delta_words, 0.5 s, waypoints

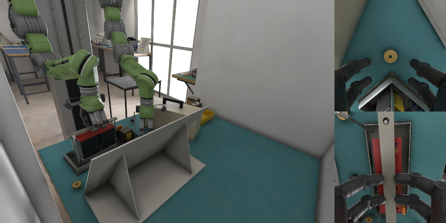R -268 369 549, 0 100 0, -76 0 66, 13, tips 18 -16 130, 18 13 130, -18 14 130, -18 -15 130. L -72 445 658, 0 100 0, 7 0 -100, 63, tips 18 39 146, 18 -40 146, -18 -40 146, -18 40 146. Base. Camera 494, 3 45 89, 100 -7 0

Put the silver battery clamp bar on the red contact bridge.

R down 11 near 1 tipaway 0 close 13t500506497i500490495m500488494r500513493 L right 0 open 1t500500500i500500500m500500500r500500500 B500500500
